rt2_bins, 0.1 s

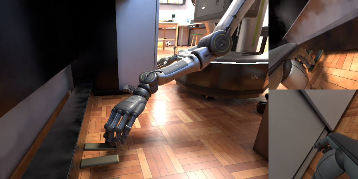R 313 -384 126, 75 56 -35, 51 -83 -22, 114, tips 18 -13 147, 25 124 148, 5 125 149, -15 125 145, -33 123 122. L 768 514 47, 28 30 -91, -61 -68 -41, 64, tips 18 -17 148, 24 -99 149, 4 -98 149, -15 -96 145, -33 -98 130. Camera 787 958 376, -17 -93 -33, -98 18 -1

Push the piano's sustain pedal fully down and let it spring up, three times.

0 128 128 128 128 128 128 0 128 128 128 128 128 128 128 128 128 128 128 128 128 128 128 129 128 129 128 128 128 146 128 128 128 128 129 128 128 128 128 128 128 128 128 128 128
